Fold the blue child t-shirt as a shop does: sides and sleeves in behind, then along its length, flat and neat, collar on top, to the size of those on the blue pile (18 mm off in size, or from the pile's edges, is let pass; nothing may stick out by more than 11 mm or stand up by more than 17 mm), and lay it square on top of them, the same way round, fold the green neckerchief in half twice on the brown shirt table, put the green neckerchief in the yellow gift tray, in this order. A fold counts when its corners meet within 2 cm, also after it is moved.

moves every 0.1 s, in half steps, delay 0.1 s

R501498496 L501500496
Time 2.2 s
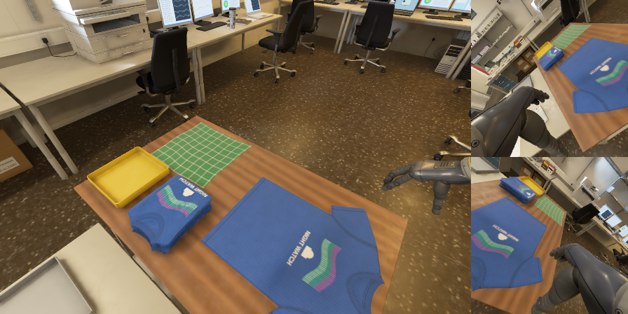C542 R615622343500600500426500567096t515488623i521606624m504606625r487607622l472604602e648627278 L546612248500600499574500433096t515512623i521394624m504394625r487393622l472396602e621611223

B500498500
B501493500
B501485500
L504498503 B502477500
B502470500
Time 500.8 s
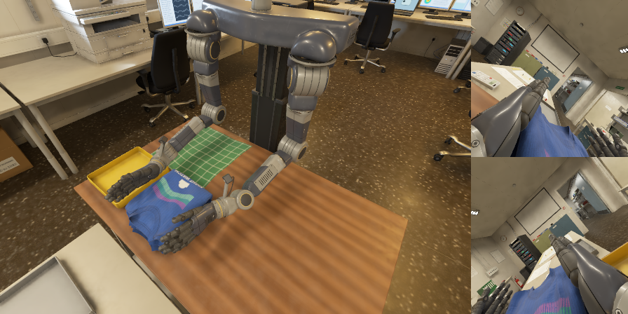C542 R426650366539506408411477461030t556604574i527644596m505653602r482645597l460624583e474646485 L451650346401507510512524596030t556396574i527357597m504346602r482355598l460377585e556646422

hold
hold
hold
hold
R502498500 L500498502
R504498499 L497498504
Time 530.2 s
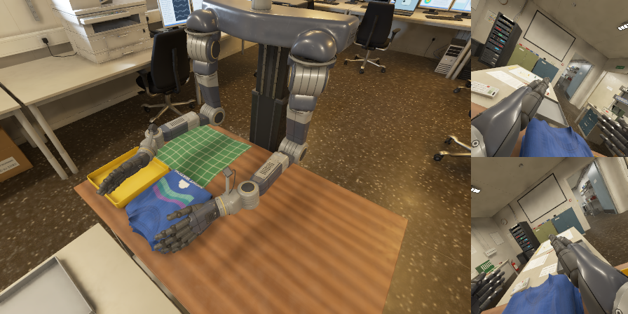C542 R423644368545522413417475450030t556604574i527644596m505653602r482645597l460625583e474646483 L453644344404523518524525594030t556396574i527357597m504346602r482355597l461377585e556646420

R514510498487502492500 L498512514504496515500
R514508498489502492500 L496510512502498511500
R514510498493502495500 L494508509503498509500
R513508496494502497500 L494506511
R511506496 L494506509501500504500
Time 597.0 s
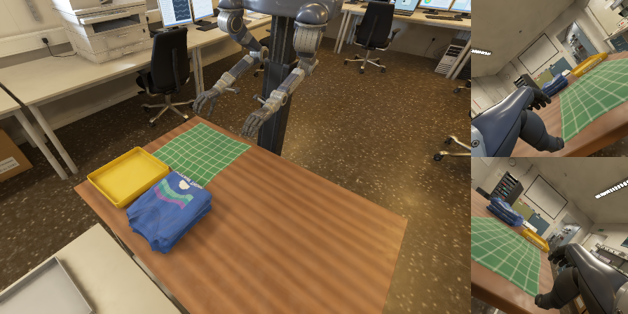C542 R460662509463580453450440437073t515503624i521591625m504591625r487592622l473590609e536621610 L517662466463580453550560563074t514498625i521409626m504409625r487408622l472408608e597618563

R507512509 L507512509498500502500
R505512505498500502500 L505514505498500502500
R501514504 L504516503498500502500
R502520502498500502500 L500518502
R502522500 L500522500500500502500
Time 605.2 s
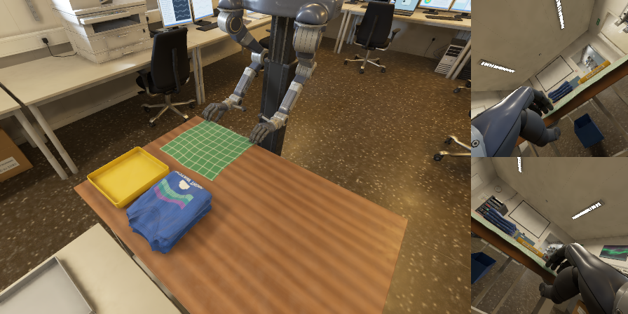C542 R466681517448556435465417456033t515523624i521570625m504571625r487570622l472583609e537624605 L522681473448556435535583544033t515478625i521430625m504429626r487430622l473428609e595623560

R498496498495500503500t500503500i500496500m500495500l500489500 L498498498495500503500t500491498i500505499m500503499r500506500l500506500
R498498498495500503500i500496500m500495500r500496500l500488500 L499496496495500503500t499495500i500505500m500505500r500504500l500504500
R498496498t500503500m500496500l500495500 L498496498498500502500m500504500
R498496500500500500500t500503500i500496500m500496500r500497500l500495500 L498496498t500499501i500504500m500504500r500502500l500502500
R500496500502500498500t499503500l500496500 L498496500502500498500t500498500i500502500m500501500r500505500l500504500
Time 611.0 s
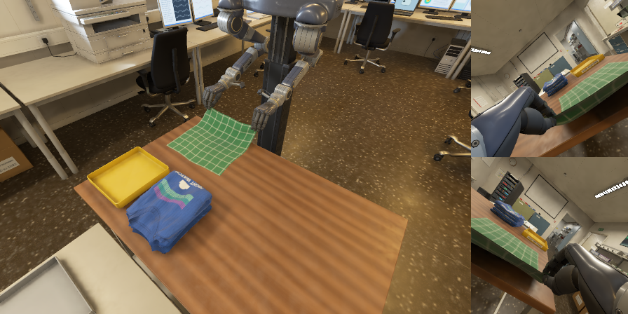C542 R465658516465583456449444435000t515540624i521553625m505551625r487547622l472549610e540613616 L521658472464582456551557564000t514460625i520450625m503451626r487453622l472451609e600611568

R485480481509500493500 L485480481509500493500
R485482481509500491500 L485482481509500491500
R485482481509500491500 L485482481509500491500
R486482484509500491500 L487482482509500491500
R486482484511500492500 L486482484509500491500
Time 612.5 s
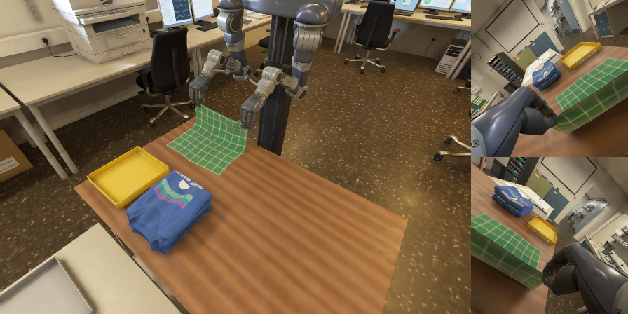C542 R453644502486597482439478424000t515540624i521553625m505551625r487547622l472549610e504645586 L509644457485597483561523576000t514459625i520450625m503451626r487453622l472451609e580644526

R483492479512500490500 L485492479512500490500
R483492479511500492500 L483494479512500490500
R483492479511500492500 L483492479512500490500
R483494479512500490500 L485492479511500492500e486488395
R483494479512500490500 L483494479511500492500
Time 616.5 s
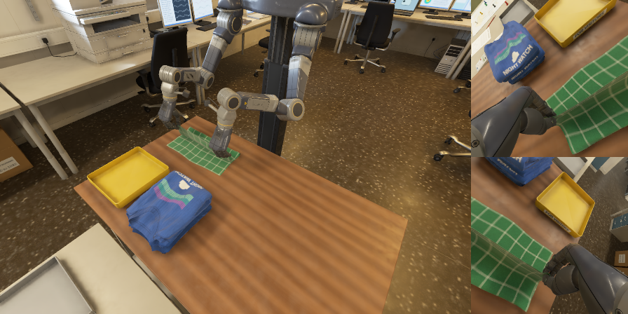C542 R431659474524592531443539428000t515540624i521553625m505551625r487547622l472549610e457631545 L487659429524592531557461572000t514459625i520450626m503451626r487453622l472451609e558628462

R493510491 L497510493503500496500
R492514487503498496500 L494514489505498497500
R491518482505498497500 L492518487505498497500
R489520480505498497500 L490520484505498497500
R487520480505500497500 L490520484505500497500
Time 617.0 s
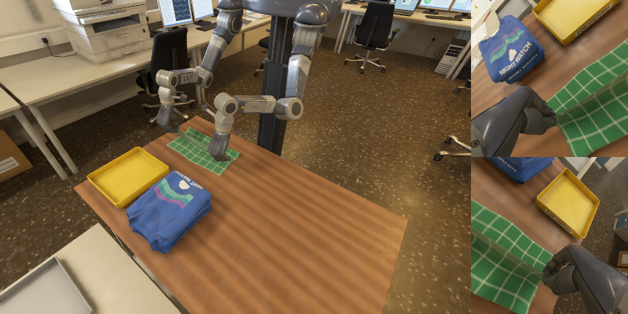C542 R429662471526590534444543429000t515540624i521553625m505551625r487547622l472549610e456628542 L486662427526590534556457571000t514459625i520450626m503451626r487453622l472451609e555626461

R487520482505500497500 L492520485505500497500
R490518484505498497500 L492518487505498497500
R492516487505500497500 L494516489505498497500
R494514489505500497500 L495514491503500496500
R495512491 L497512493503500496500
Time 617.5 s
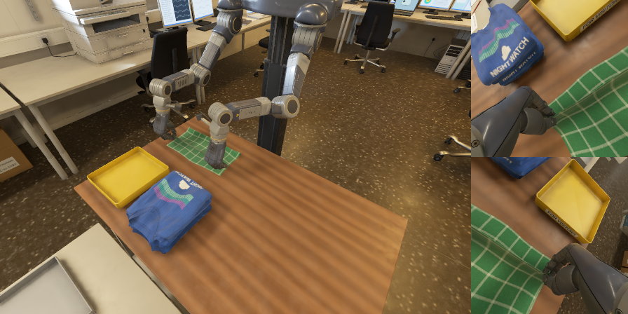C542 R426668465530587539447549431000t515540624i521553625m505551625r487547622l472549610e453621535 L483668422530587539553451569000t514459625i520449626m503451626r487453622l472451609e550621458

R493512493502500498500 L497512493502500498500
R495512493503500496500 L497512495502500498500
R495510491503500496500 L497512495505500497500
R495510493502500498500 L497510493
R497508495502500498500 L499508496502500498500
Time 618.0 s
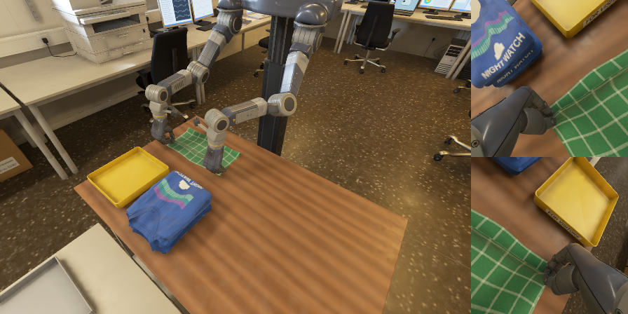C542 R424672463532585542449553432000t515540624i521553625m505551625r487547622l472549610e453617530 L482672420532585542552447567000t514459625i520449626m503451626r487453622l472451609e546618457

R498508498502500498500 L498506498502500498500
R498504498 L498504498
R500502500
R500500500500500500500
L502500502
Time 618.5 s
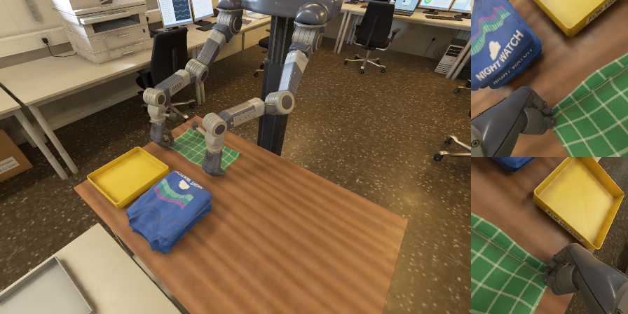C542 R424674462533584543449554433000t515540624i521553625m505551625r487547622l472549610e452614528 L481673419533584543551446567000t514459625i520449626m503451626r487453622l472451609e544617457

L502500502500500498500
hold
hold
L506498503
L505498505
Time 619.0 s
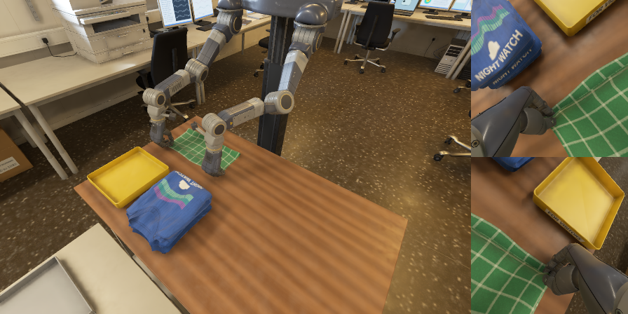C542 R423674461533584543449554433000t515540624i521553625m505551625r487547622l472549610e452614528 L481674419533584543551446567000t514459625i520449626m503451626r487453622l472451609e544617457

L505498507
R501496504m500496498 L505498507t503480492
R503494505t501511497i500494498m500498499r500502500l500502500 L507496505t502486494i500508497m501502498r500498500l500497500
R505494507t500502499i500501499m500504499r500508500l499506500 L507494505t501494498i500502499m501499499r500495500l500495500
R505496507t500495501i500505500m500507500r501506499l500511500 L505494507t501505500i500494500m501491500r500487501l500489500
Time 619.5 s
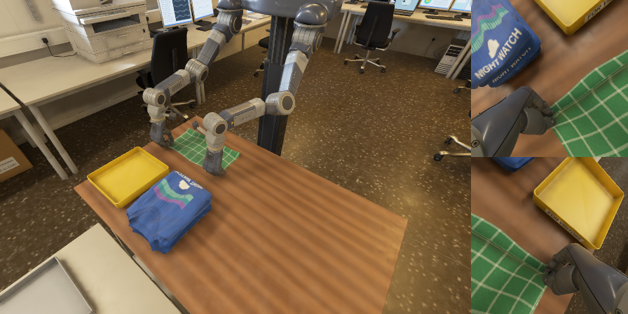C542 R424673462533584543449554433000t515540624i521554625m504552625r487548622l472550609e452615529 L482673420533584543551446567000t515459625i521450625m504451625r487452622l472450609e546618457

R505496507r500508500 L505496507t501501500i500496500m500495500r500494500l500494500
R505496507t499491501i500507501m500507501r500509500 L505496507t501508499i500488499m500489500r500492499l500493500
R505494507t500495500i500504500l500505500 L505494507t500503500i500494500m500497500r500498499l500498500
R505494507t500495500i500505500m500505500r500507500l500506500 L505494507t500508500i500492500m500493500r500493500l500492500
R505494507r500503500 L505494507t500504500i500497500m500497500l500495500
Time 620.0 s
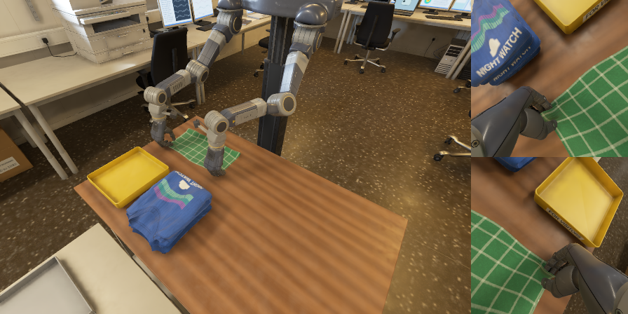C542 R425672463533584543449554433014t515533624i521561625m504561625r487561621l472562610e453617530 L483672422533584543551446567010t515465624i521440625m504440625r487441621l472440609e547619458

R505494507t500496500i500504500m500504500r500504500l500505500 L505496507t500506500i500495500m500494500r500493500l500493500
R505496507t500496500i500503500r500503500 L503496505t500503500i500497500m500497500r500497500l500497500
R505496507t500495500i500504500m500504500r500505500l500504500 L503494505t500505500i500495500m500495500r500495500l500495500
R503496505 L503494505
Ri500502500r500502500
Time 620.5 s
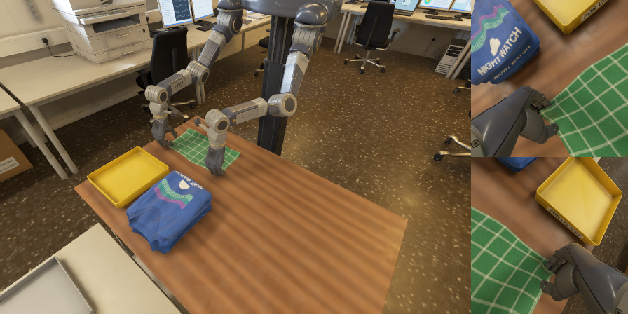C542 R426671464533584543449554433025t515527624i521567625m504567625r487568621l472569610e453618531 L484671423533584543551446567025t515473624i521433625m504433625r487433622l472431609e548620458

R500496500 L502498502500500502500
R498496498500500502500 L498498498
R497498495498500502500 L495498495498500502500
R495498493498500502500 L493498493
R493498493498500502500 L493498493498500502500
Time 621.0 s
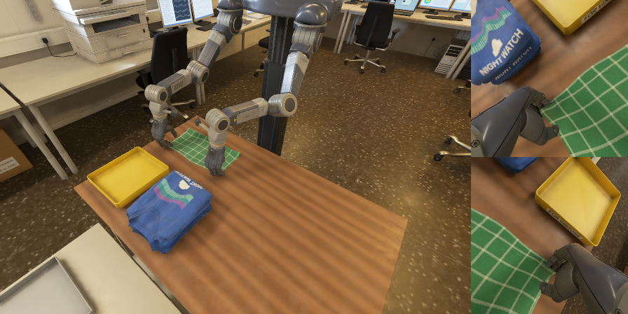C542 R425671463533584542449553433028t515525624i521568625m504568625r487569622l472570610e453617530 L483671422532585542551447567028t515474624i521432625m504432625r487431622l472430609e547619458

R493498493497500504500 L493496493497500504500
R493498493495500503500 L495498493495500503500
R495496493 L495498493
R497496495498500502500 L497498495
R498498498 L497498495
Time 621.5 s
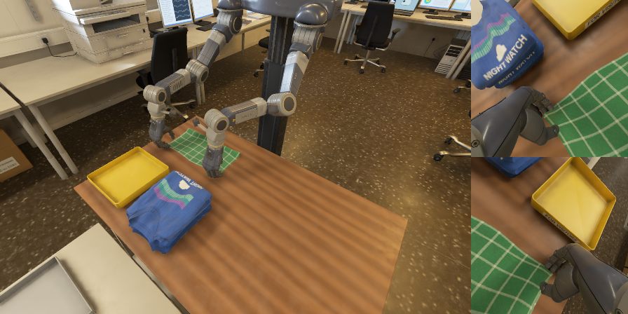C542 R423671460531586540448551432028t515525624i521568625m504568625r487569622l472570610e452615529 L481671419531586540552449568028t515474624i521432625m504432625r487431622l472430609e546618457

R498498500m500501500l501501500 L498498498498500502500t500501500l500499500
R500496500498500502500 L500494500
R502492500t500499500i500501500m500501500r500501500l500502500 L502490500498500502500i500499500m500499500r500499500
R500486502495500503500 L500486500495500503500t500501500
R498480500495500505500t500498500i500502500m500502500r500502500l500502500 L500482500495500505500t500502500i500498500m500498500r500498500l500498500
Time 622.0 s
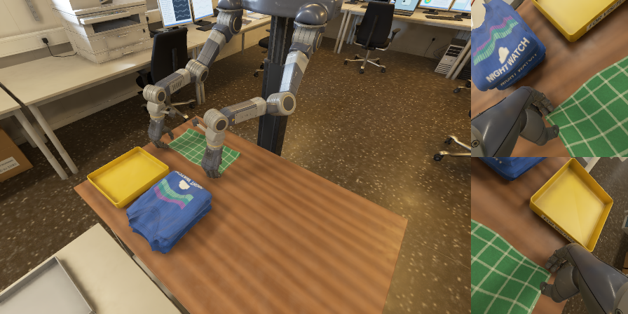C542 R422670460530587539447549431029t515525624i521569625m504569625r487569622l473572610e452616530 L481670418530587539553451569029t515475624i521431625m504431625r487431622l472429609e547618457

R500478500493500505500 L500478500493500505500
R500476500493500505500t500498500i500502500m500502500r500502500l500502500e492504511 L500476500493500505500t500502500i500498500m500498500r500498500l500498500
R500476502493500505500 L500478502493500505500
R500478502493500505500t500498500i500502500m500502500r500502500l500502500 L500478500493500505500t501502500i500498500m500498500r500498500l500498500
R502478502493500505500 L502476502493500505500
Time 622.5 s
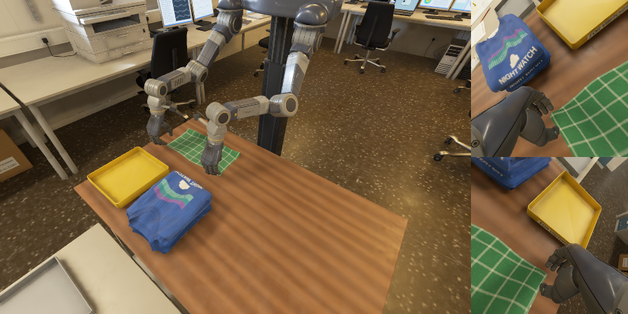C542 R421664459525591533445542428033t515523624i521571625m504571625r487572622l472574610e451619533 L480664418525591533555458572034t514477624i521429625m504429625r487428622l472427609e549620458

R503478505493500505500t500497500i500503500m500503500r500503500l500502500 L503476505493500505500t500503500i500498500m500498500r500498500l501497500e513502496
R505476507493500505500m500502500r500502500 L505478507493500505500i500498500m500498500r500498500
R507476507493500505500t500496500i500503500m500503500r500503500l500503500 L507476507493500507500t500504500i500497500m500497500r500497500l500497500
R509474509493500505500 L507474507493500507500
R508474511493500507500t501496500i500503500m500503500r500503500l500504500 L507474507493500507500t500504500i500497500m500497500r500497500l500497500
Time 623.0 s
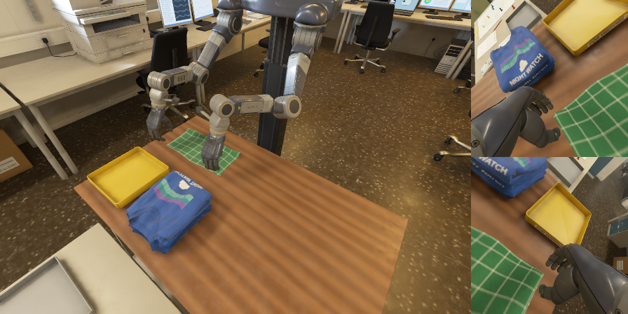C542 R422658460521594527443534425041t514519624i521575625m504575625r487576622l472577610e452622537 L481658418520594527557467575041t515481624i521425625m504425625r487425622l473423609e553623458

R508472511491500507500 L507474509491500505500i500497500m500497500r500497500l500497500
R510474512491500507500t500497500i500503500m500503500r500503500l500503500 L509472509491500505500t500503500i500496500m500496500r500496500l500496500
R510474512493500507500t500497500i500503500m500503500r500503500l500502500 L508472511493500507500
R510474512493500505500t500497500i500504500m500503500r500504500l500503500 L511474510493500507500t500503500i500497500m500497500r500497500l500497500
R510474512493500505500t500497500m500503500 L509476509493500507500t500503500
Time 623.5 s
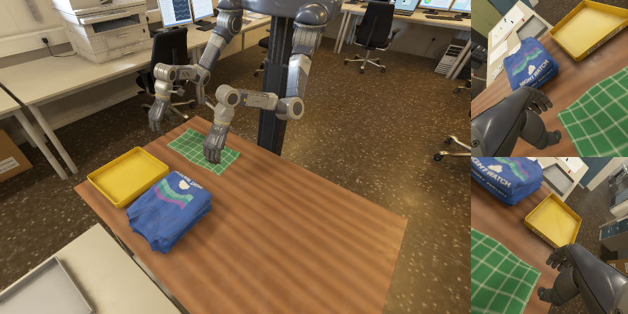C542 R424651462514597519441524423050t515514624i521579625m504579625r487580622l472582610e453626541 L482651420515597519559476577050t515485624i521421625m504420625r487420622l472418609e557625459

R510476512493500505500t500497500i500503500m500503500r500503500l500503500 L506478511493500505500t500504500i500497500m500497500r500497500l500497500
R510480512493500505500 L509480509493500505500
R508482511493500505500t500497500i500502500m500502500r500502500l500502500 L507480507493500505500t500503500i500497500m500497500r500497500l500498500
R507484509495500503500t500498500 L507484507495500503500
R505486507497500504500i500502500m500502500r500502500l501501500 L505488507498500502500l500499500
